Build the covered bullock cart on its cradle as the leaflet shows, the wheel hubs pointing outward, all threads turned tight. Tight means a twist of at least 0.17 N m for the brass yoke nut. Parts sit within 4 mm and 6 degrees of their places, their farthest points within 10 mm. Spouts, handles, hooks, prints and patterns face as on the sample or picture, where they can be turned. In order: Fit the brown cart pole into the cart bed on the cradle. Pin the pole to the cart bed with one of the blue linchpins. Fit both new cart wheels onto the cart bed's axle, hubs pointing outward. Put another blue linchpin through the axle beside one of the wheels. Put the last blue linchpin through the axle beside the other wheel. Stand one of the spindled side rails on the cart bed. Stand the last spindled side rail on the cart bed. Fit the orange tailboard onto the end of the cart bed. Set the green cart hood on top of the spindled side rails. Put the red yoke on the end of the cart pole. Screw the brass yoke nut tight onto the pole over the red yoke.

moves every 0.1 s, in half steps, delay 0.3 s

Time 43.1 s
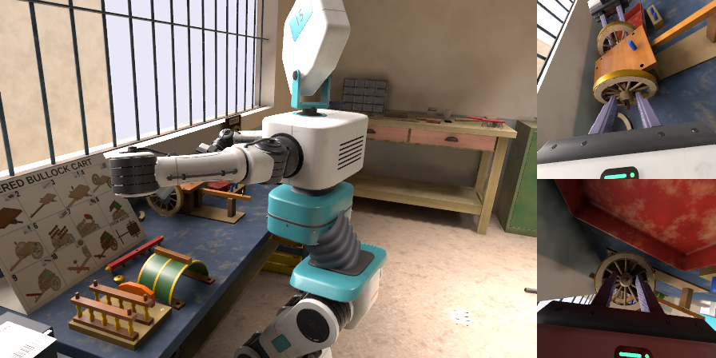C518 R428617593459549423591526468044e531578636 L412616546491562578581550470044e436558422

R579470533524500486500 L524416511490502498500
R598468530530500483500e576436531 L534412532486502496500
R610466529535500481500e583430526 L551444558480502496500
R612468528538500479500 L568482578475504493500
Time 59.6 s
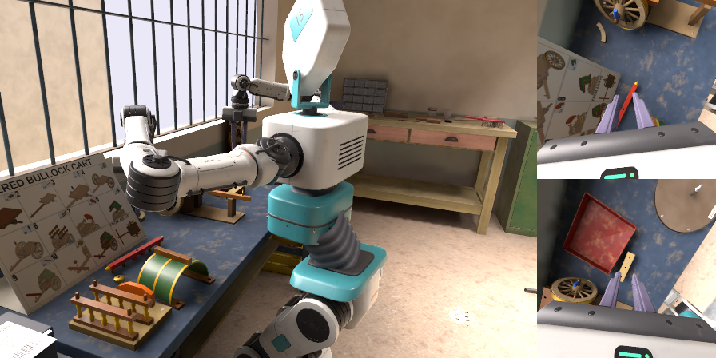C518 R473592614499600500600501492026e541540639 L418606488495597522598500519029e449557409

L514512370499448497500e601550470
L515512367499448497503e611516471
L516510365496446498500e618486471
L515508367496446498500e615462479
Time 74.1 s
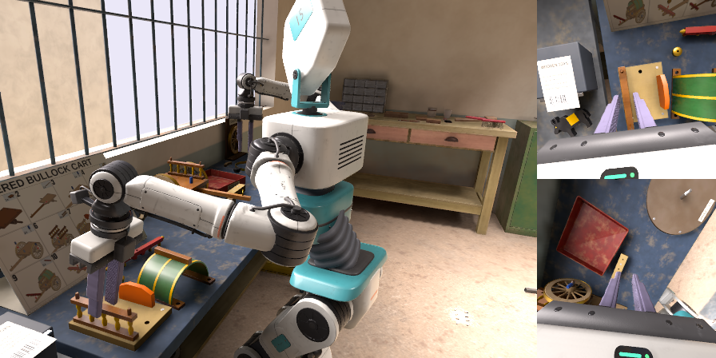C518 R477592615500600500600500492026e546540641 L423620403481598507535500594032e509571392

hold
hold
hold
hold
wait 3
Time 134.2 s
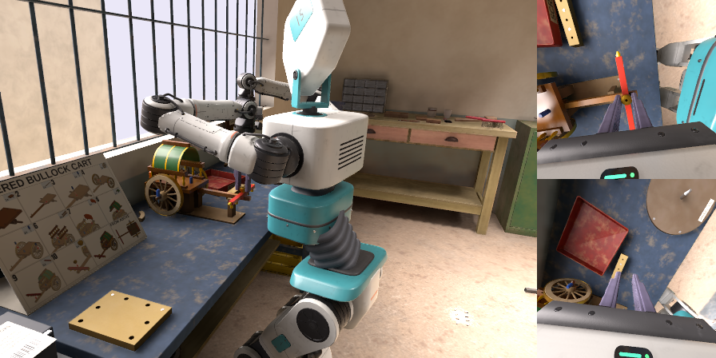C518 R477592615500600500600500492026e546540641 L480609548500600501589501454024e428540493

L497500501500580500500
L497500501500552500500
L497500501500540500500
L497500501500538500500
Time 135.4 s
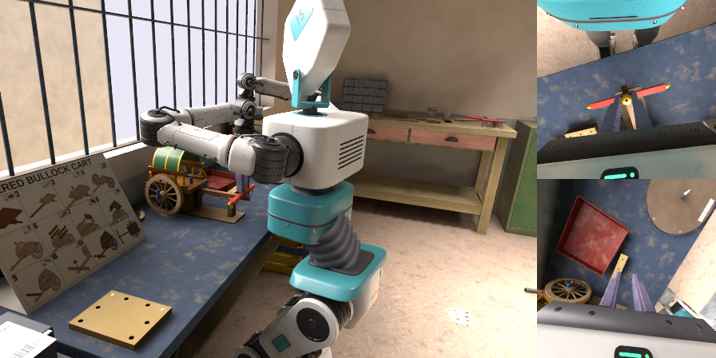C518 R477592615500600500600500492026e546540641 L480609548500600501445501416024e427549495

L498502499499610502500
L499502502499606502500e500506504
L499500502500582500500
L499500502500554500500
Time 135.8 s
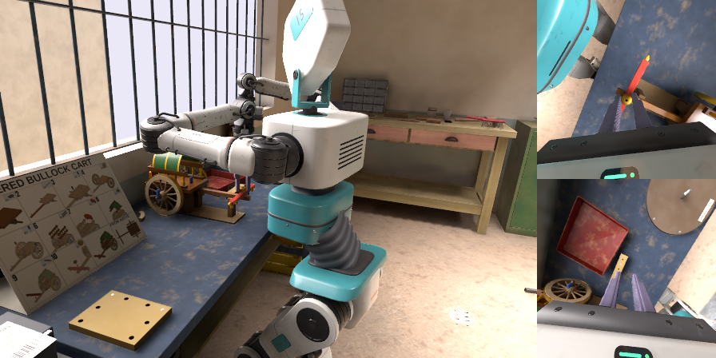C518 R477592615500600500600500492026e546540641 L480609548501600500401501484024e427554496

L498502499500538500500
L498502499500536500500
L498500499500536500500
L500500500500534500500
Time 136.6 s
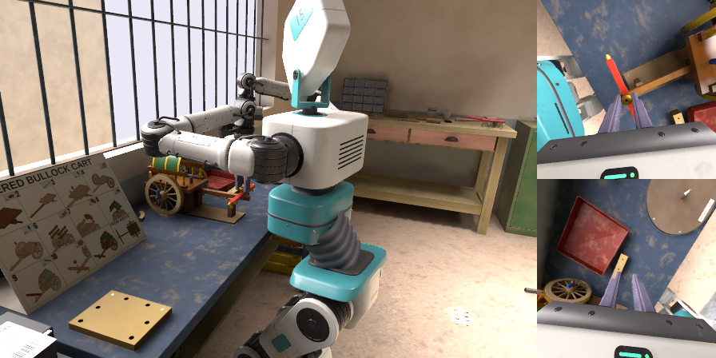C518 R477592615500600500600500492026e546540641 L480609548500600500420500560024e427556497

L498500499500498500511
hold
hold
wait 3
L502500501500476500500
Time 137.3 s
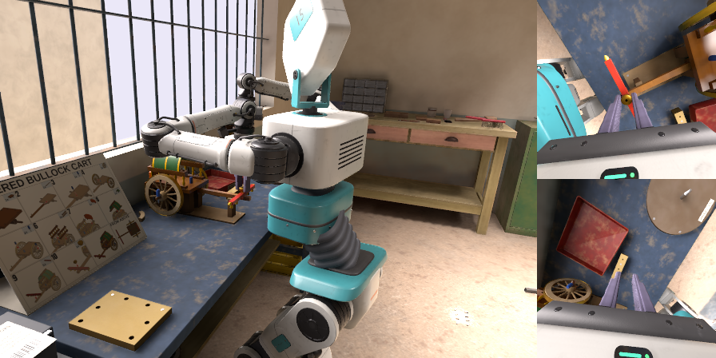C518 R477592615500600500600500492026e546540641 L480609548500600500421500561030e427556497

L502500501500430500500
L500500500498400499500
L500500500498390499500
L500500500500388500500
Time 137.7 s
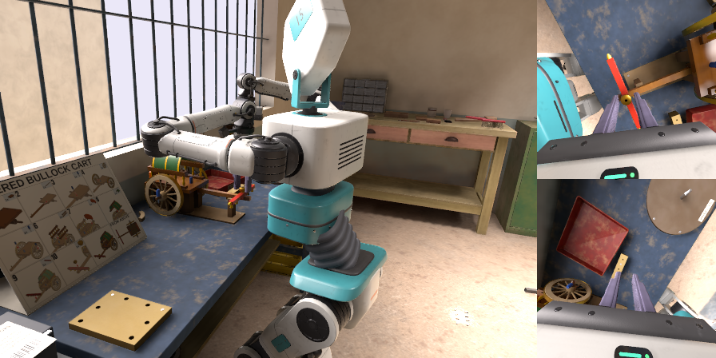C518 R477592615500600500600500492026e546540641 L480609548500600500413500549035e427556497

L501500498500388500500
L501500498500390500500e501478494
L500500500500390500500
L500500500500388500500
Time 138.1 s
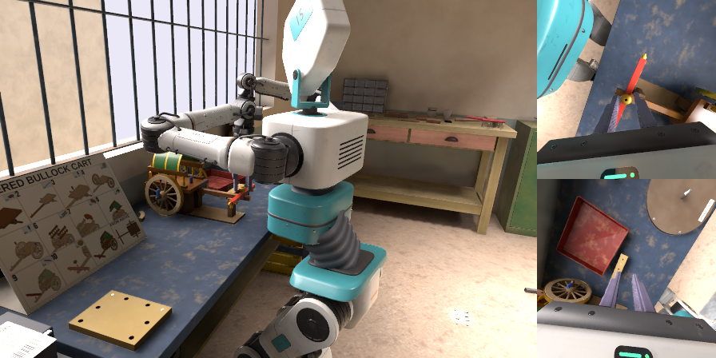C518 R477592615500600500600500492026e546540641 L480609548500600500405500470035e427553496

L502500501500388500500
L500500500500390500500
L500500500501390498500e503476493
L500500500501388498500
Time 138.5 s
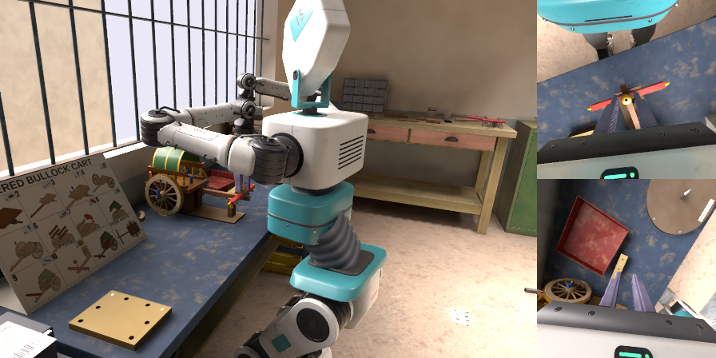C518 R477592615500600500600500492026e546540641 L480609548500600500459500409035e427549495

L500500500500388500500
L500500500500388500500
L499500502500390500500
L498500499500390500500
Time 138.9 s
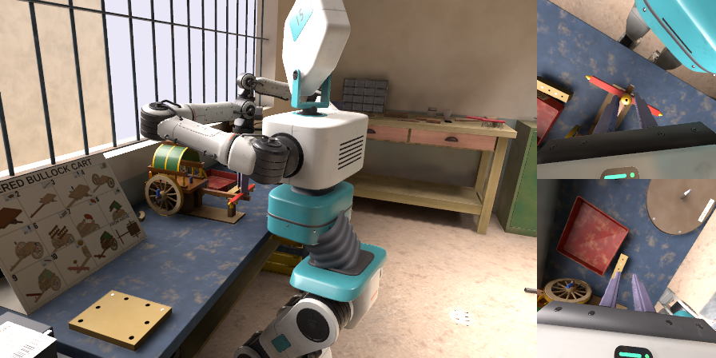C518 R477592615500600500600500492026e546540641 L480609548500600500540500408035e427544494

L500500500500388500500e507472494
L500500500500388500500
L502500501500390500500
L500500500500390500500
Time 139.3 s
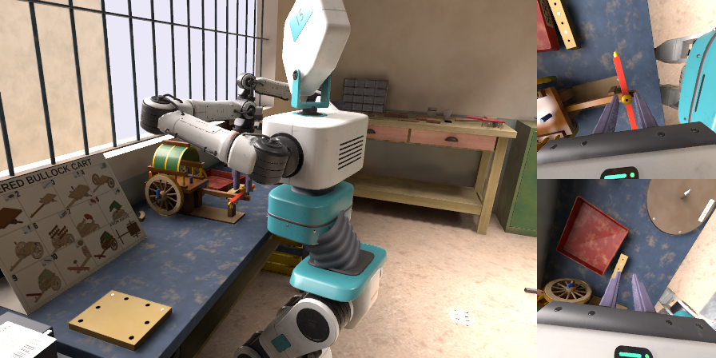C518 R477592615500600500600500492026e546540641 L480609548500600500595500468035e428540493

L500498500500388500500
L500500500500388500500e511466494
L500500500500390500500
L500500500500390500500
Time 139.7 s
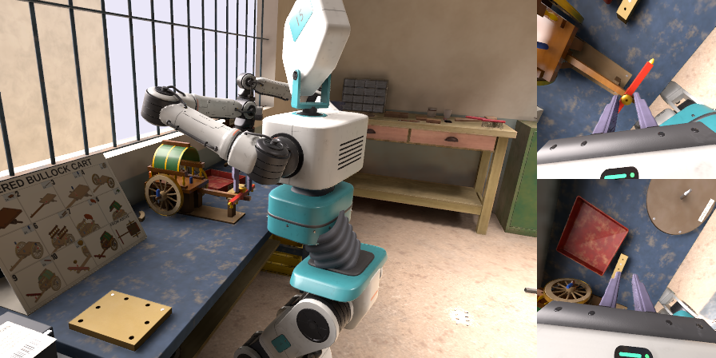C518 R477592615500600500600500492026e546540641 L480609548500600500587500549035e430534492

L501500498500388500500
L500500500500388500465
L500500500500390500500
L500500500
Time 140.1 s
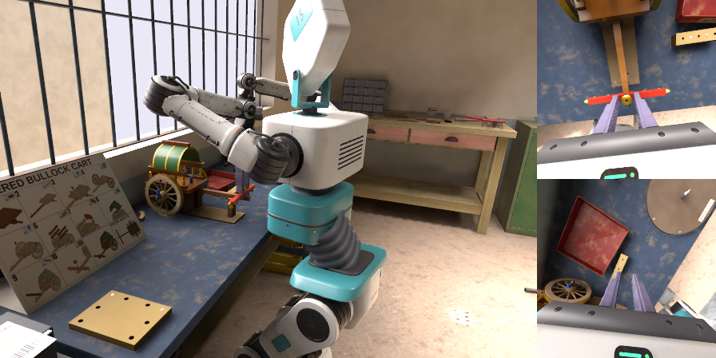C518 R477592615500600500600500492026e546540641 L480609548500600500523500597035e433527491

L500500500500528500500
L500500500498590499500
L500500500500610500500
L500500500500612500500
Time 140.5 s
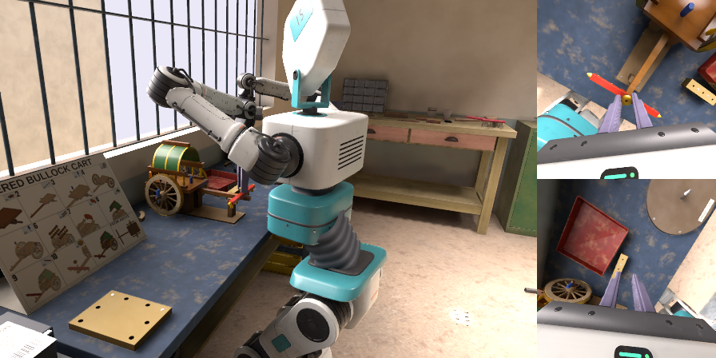C518 R477592615500600500600500492026e546540641 L480609548500600500468500595024e435522491

L500500500500612500500e489526504
L500500500500610500500
L500500500500610500500
L500500500500612500500
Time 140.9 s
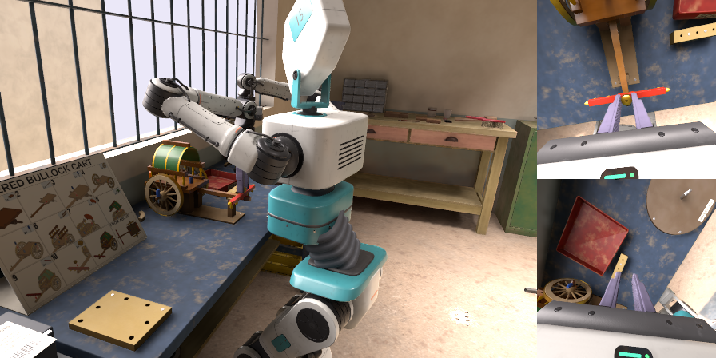C518 R477592615500600500600500492026e546540641 L480609548500600500547501588024e432529492

L500500500500612500500
L500500500500610500500
L500500500500610500500e493520501
L499500502500612500500
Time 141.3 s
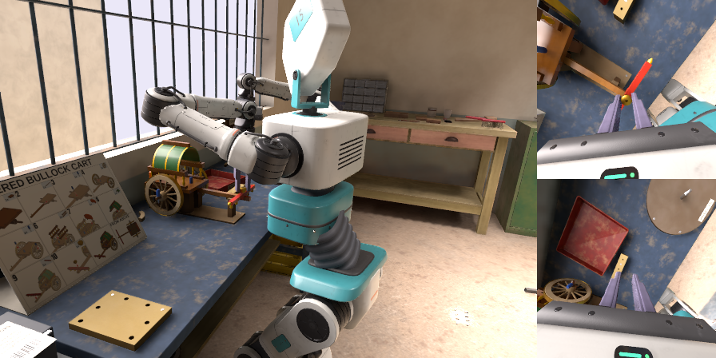C518 R477592615500600500600500492026e546540641 L480609548500600500597500525024e430535493

L499500502500612500500
L500500500500610500500
L498500499500610500500
L498500499500612500500
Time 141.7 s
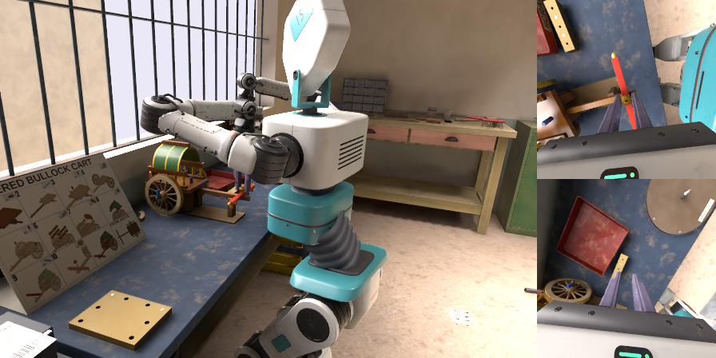C518 R477592615500600500600500492026e546540641 L480609548500600500583500445024e428540493

L497502501500612500500e498518504
L499502502500612500500
L497500501500610500500
L497500501500610500500
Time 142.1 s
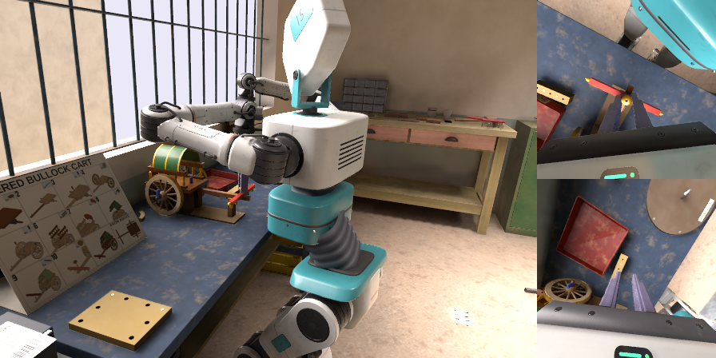C518 R477592615500600500600500492026e546540641 L480609548500600501515500401024e427546494

L497500501500612500500
L497502501499612502500
L497502501499610502500e501512507
L497500501500610500500
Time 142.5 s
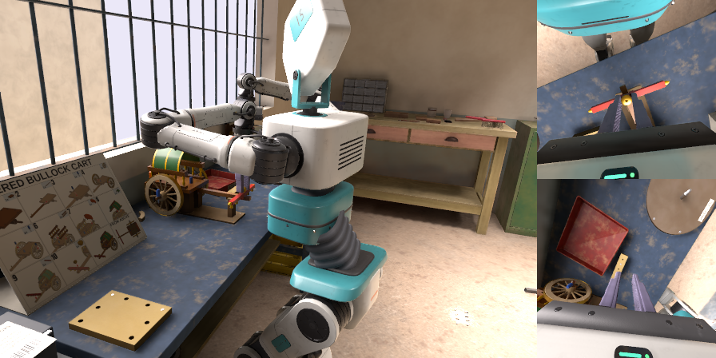C518 R477592615500600500600500492026e546540641 L480609548501600500437501422024e427550495

L497500501500612500500
L499502502500612500500
L499502502500610500500
L499500502498586499500
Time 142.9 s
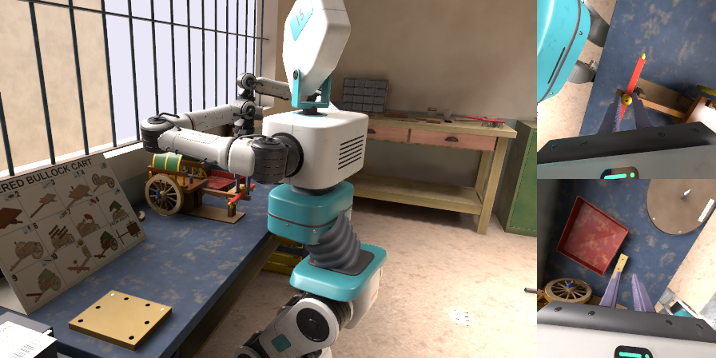C518 R477591615500600500600500492026e546540641 L480609548500600500400500494024e427554496

L500500500498542499500
hold
hold
L500502500501500498511
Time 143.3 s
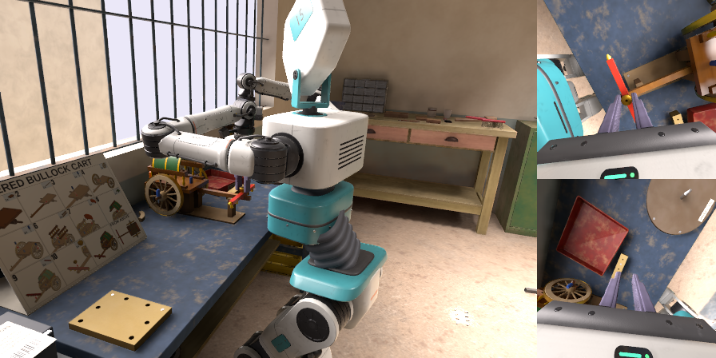C518 R477592615500600500600500492026e546540641 L480609548500600499420500560024e427557497

hold
hold
hold
L500500500500492500500
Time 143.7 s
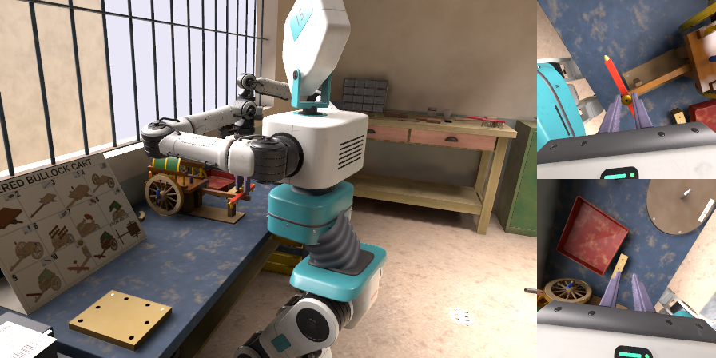C518 R477592615500600500600500492026e546540641 L480609548500600500421500561024e427557497

L500498500500454500500
L500500500500412500500e500480496
L500500500500394500500
L500500500500390500500
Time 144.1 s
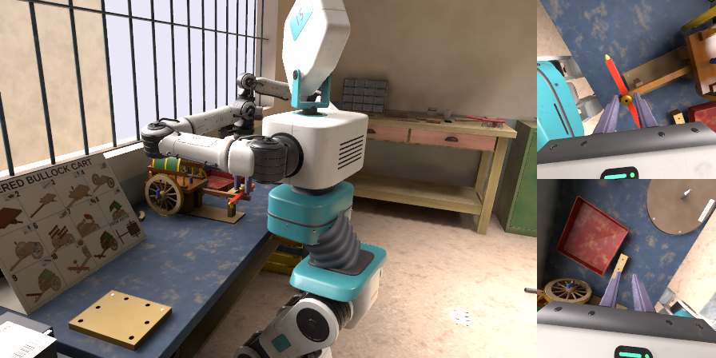C518 R477592615500600500600500492026e546540641 L480609548500600500417500555035e427557497

L500500500500388500500
L500500500500388500500
L500500500500390500500
L500500500500390500500
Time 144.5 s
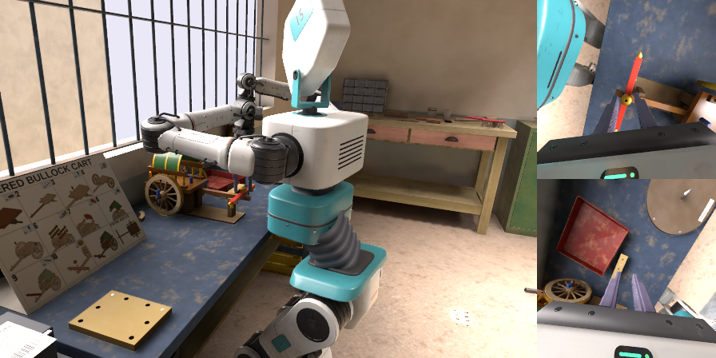C518 R477592615500600500600500492026e546540641 L480609548500600500402500480035e427554496

L500498500500388500500e501476494
L500500500502388501500
L500500500502390501500
L500500500500390500500
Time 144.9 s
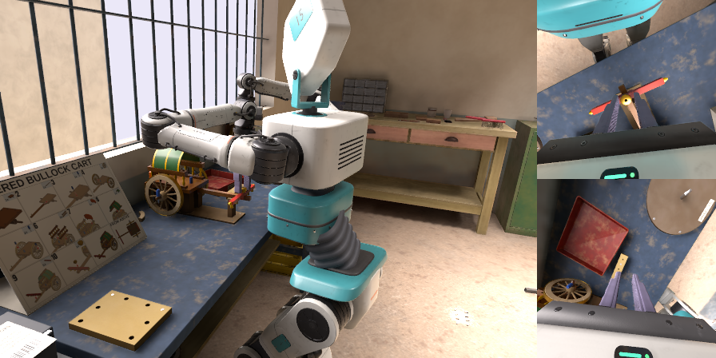C518 R477592615500600500600500492026e546540641 L480609548499600500449499414035e427550496

L500500500500390500500
L500500500500390500500
L501500498500388500500e503474493
L500500500502388501500
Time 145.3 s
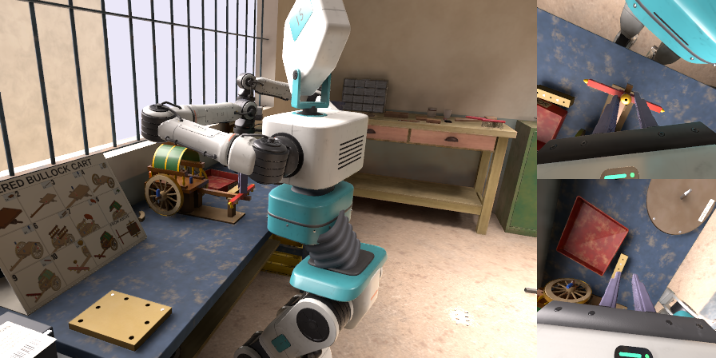C518 R477592615500600500600500492026e546540641 L480609548499600499530500405035e428546495

L500500500502390501500
L500500500500390500500
L500500500500390500500
L502500501502390501500e509470495
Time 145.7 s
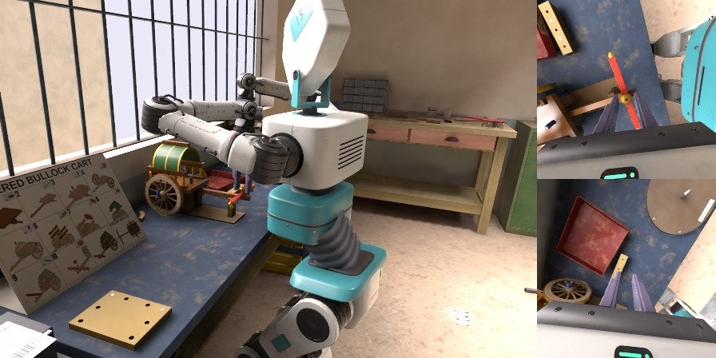C518 R477592615500600500600500492026e546540641 L480609548499600499591501458035e429541494

L501500498500388500500
L500498500500388500500
L499498502500390500500
L500500500500390500500
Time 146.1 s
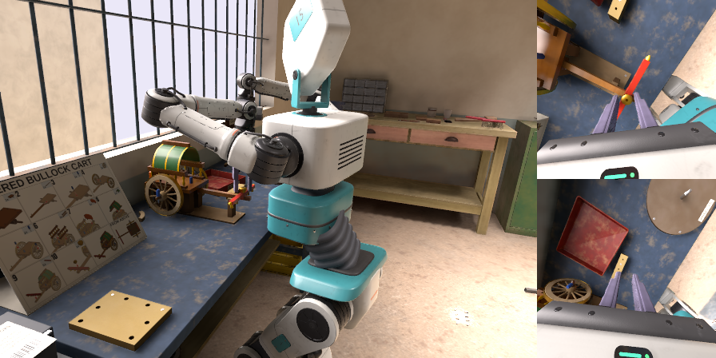C518 R477592615500600500600500492026e546540641 L480609548499600499592501539035e430535493

L500500500502390501500
L501500498499388502465e517464497
L500500500500388500500
L500500500500404500500
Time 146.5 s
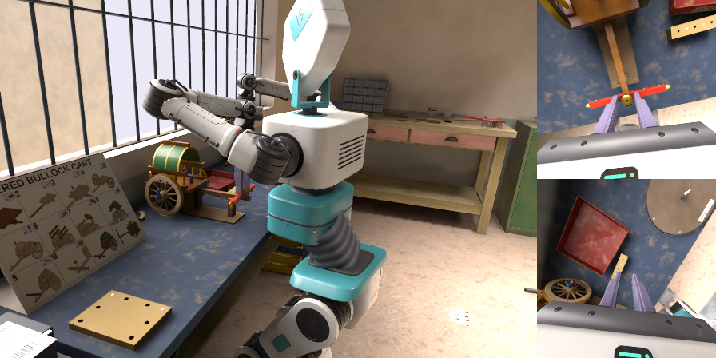C518 R477592615500600500600500492026e546540641 L480609548500600499533501594035e432530492

L500500500500482500500
L500500500500566500500
L500500500500604500500
L500500500500612500500
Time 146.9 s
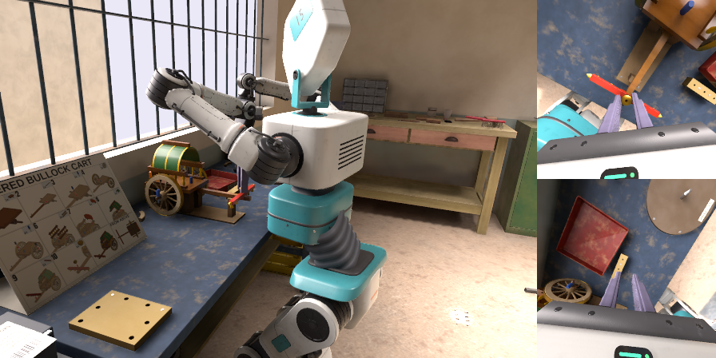C518 R477592615500600500600500492026e546540641 L480609548500600499464501593025e435523491

L500500500498612499500
L500500500498610499500e490526507
L500500500499610497500
L500500500501612498500
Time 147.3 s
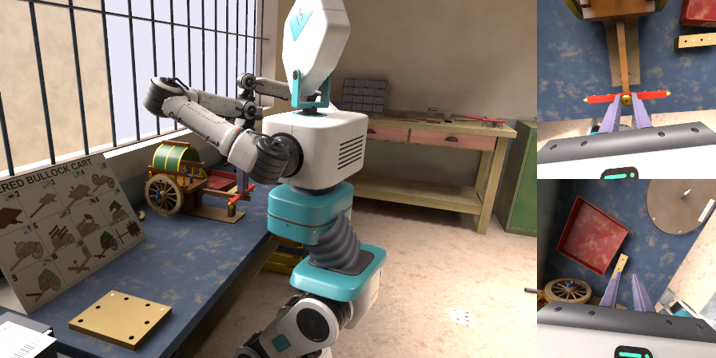C518 R477592615500600500600500492026e546540641 L480609548500600499538501592024e432528492

L500502500500612500500
L500500500498612499500
L500500500498610499500
L500502500499610497500e495520502
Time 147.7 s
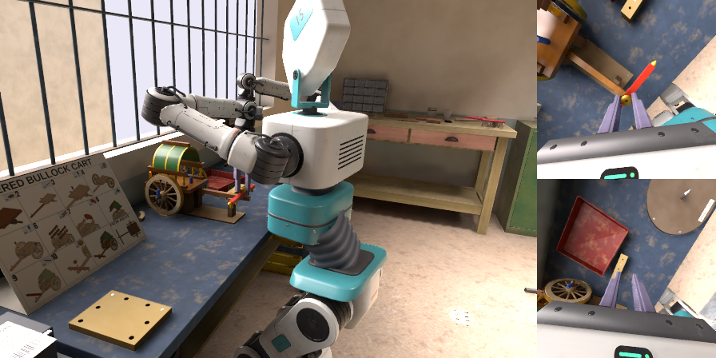C518 R477592615500600500600500492026e546540641 L480609548499600499594501534024e430535493

L500500500499612497500
L498500499498612499500
L499502502498610499500
L499502502500610500500
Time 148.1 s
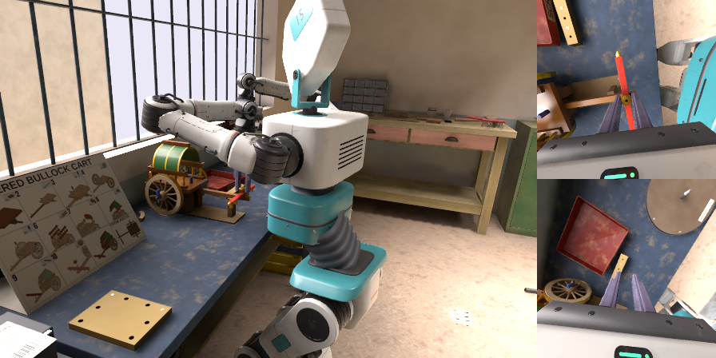C518 R477592615500600500600500492026e546540641 L480609548499600499588501453024e429540494

L497500501501612498500
L497500501498612499500
L497500501500610500500
L497502501500610500500e499514502
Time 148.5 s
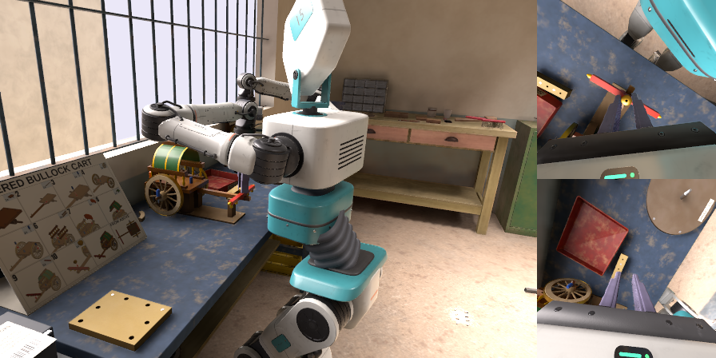C518 R477592615500600500600500492026e546540641 L480609548499600500525500403024e428545495

L497500501500612500500
L497500501500612500500
L497502501500610500500
L497500501500610500500
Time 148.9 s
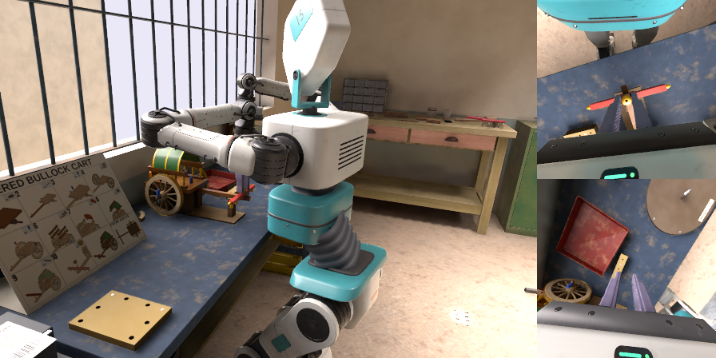C518 R477592615500600500600500492026e546540641 L480609548500600500445500417024e427550495

L497500501499612502500
L499502502500612500500
L499502502500610500500e499510502
L499502502500604500500
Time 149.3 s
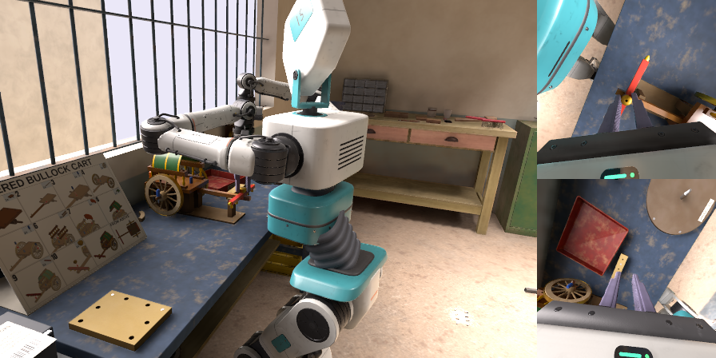C518 R477592615500600500600500492026e546540641 L480609548500600500401500485024e427554496

L499500502500566500500
hold
hold
hold
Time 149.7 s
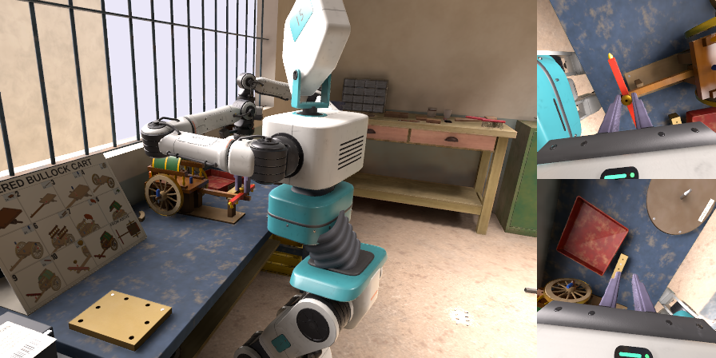C518 R477592615500600500600500492026e546540641 L480609548500600499419501558024e427557497

L500500500500500500511
hold
hold
hold
L500500500500476500500
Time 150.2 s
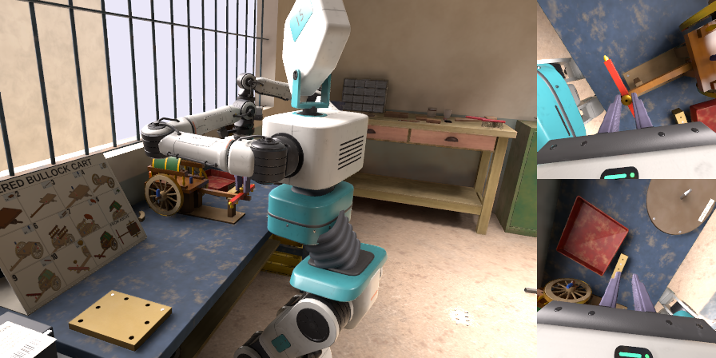C518 R477592615500600500600500492026e546540641 L480609548500600499421501562026e427557497

L500500500500430500500
L500500500499400502500
L500500500499390502500
L500500500499388502500
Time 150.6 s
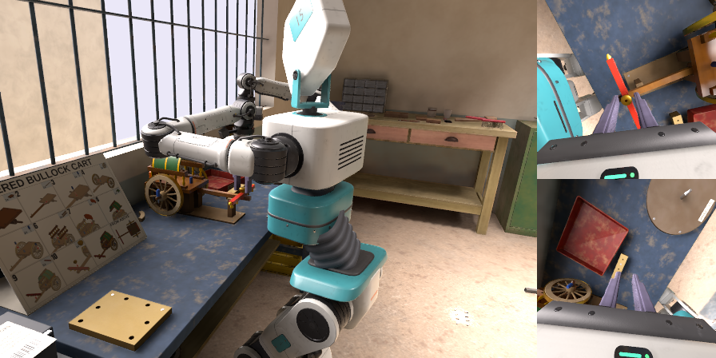C518 R477592615500600500600500492026e546540641 L480609548500600499413501550035e427557497

L500500500500388500500
L500500500502390501500e498478490
L499500497499390502500
L501500498500388500500
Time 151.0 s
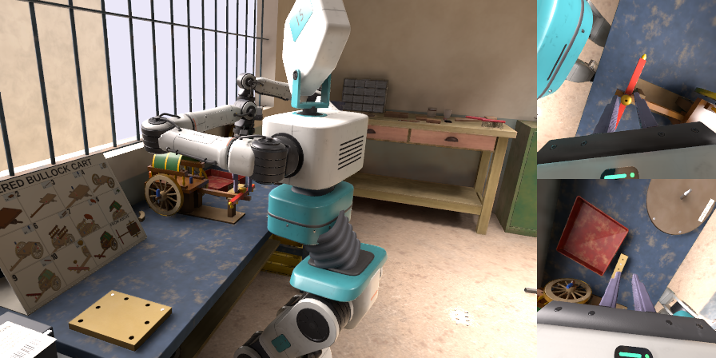C518 R477592615500600500600500492026e546540641 L480609548500600499405499470035e427554497

L502500501500388500500
L500500500500390500500
L500500500500390500500
L500500500500388500500e501476492
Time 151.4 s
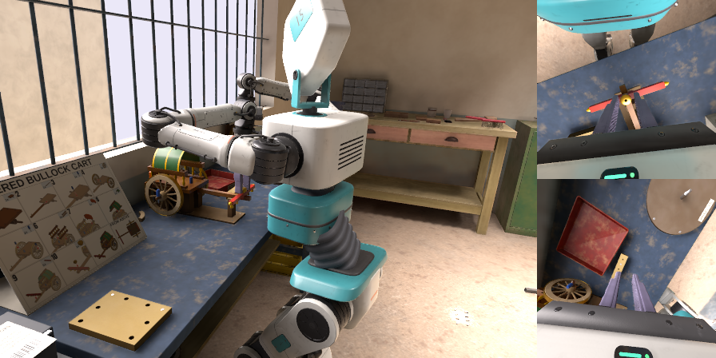C518 R477592615500600500600500492026e546540641 L480609548500600499458499409035e427550496

L500500500499388502500
L500500500499388502500
L500500500500390500500
L500500500500390500500
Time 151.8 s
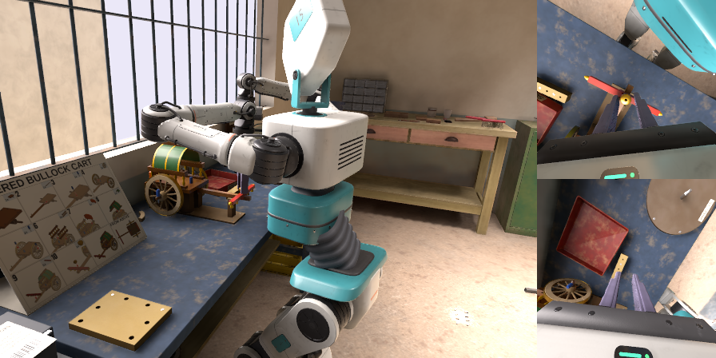C518 R477592615500600500600500492026e546540641 L480609548500600499539499408035e428545495

L500500500500388500500e507472494
L502500501500388500500
L500500500499390502500
L500500500499390502500
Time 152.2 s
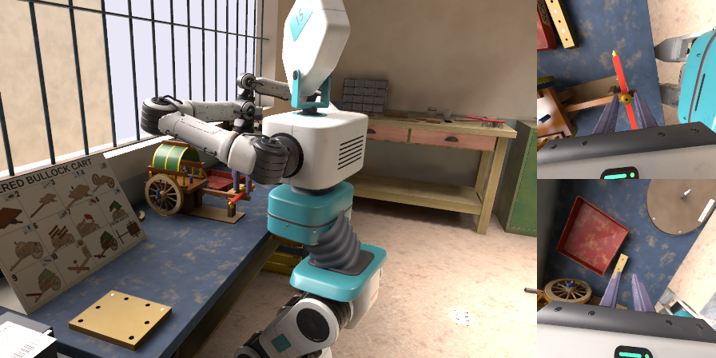C518 R477592615500600500600500492026e546540641 L480609548501600498594499467035e428541494

L500500500499388502500
L500500500499388502500
L500500500500390500500
L500500500502390501500e514466493
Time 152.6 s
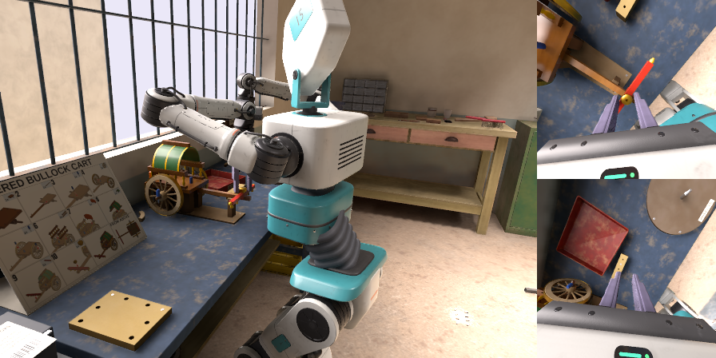C518 R477592615500600500600500492026e546540641 L480609548501600499588500548035e430535493

L500500500499388502500
L500498500499388502482
L500498500499390502500
L500500500
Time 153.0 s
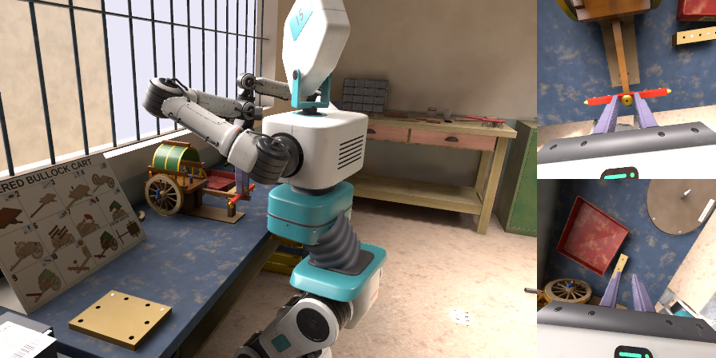C518 R477592615500600500600500492026e546540641 L480610548501600499523500597035e432529491

L500500500501524498500
L500500500501586498500
L500500500501606498500
L500500500500608500500
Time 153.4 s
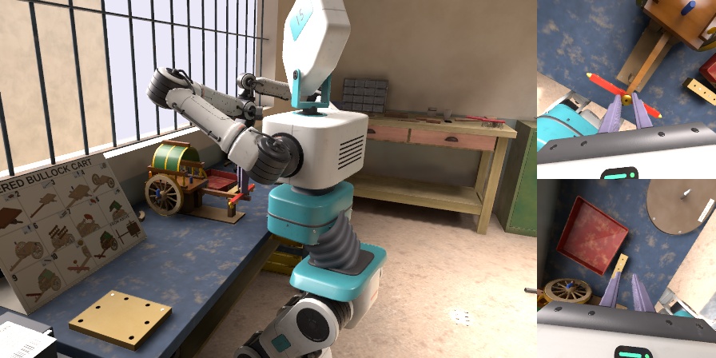C518 R477592615500600500600500492026e546540641 L480609548500600499468501595024e435523491

L500500500500608500504
L500500500501608498500e493524506
L500500500501606498500
L500500500501606498500
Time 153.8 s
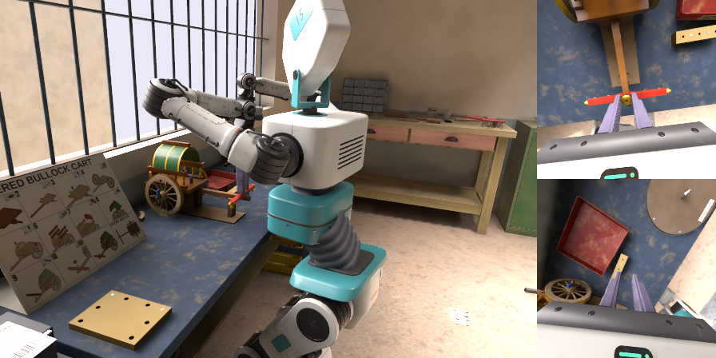C518 R477592615500600500600500492026e546540641 L480609548500600499544501590024e432529492

L500500500499606497500
L500500500499608497500
L500500500501608498500
L500502500501606498500
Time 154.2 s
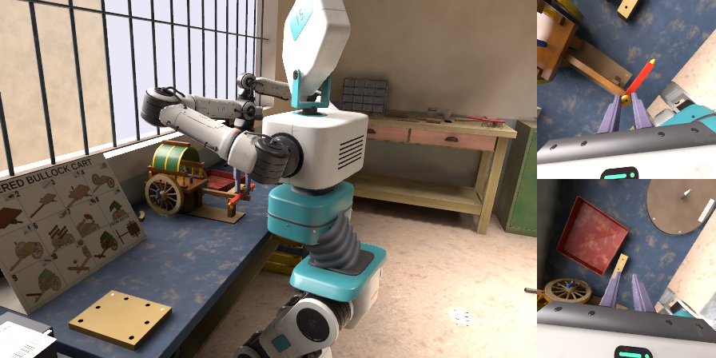C518 R477592615500600500600500492026e546540641 L480609548500600499595500531024e430535493

L500502500501606498500
L500500500499608497500e498520505
L500500500499608497500
L500500500499606497500
